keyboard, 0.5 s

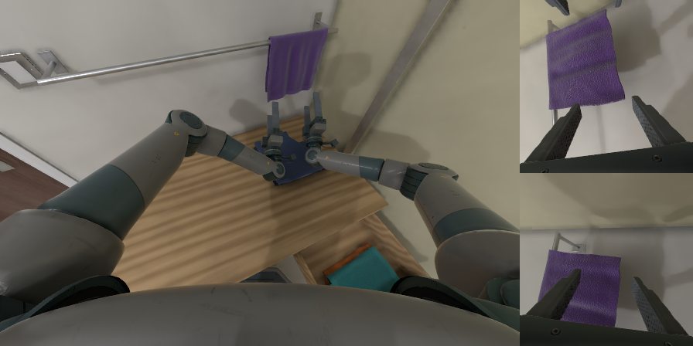R 228 447 700, 1 -36 93, -16 92 36, 83. L 52 447 630, 1 -36 93, -15 92 35, 83. Base. Head 0 54. Camera 1482, 0 82 58, 100 0 0

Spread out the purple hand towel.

R> d2 f1 w10 i4 j1 L> d3 f1 w6 i4 j2
